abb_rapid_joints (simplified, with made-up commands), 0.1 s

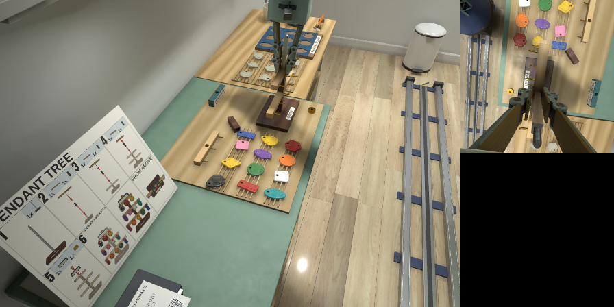R joints 22 49 70 0 62 56, 915 -350 1063, 0 0 -100, 98 21 0, 21. Torso joints 160. Base. Camera 479 644 1656, 40 -61 -68, -84 -55 0
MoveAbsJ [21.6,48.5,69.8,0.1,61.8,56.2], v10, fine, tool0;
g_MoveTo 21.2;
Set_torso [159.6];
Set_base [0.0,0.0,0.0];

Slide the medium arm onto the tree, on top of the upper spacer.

g_MoveTo 36.5;
Set_base [0.0,-0.2,0.0];
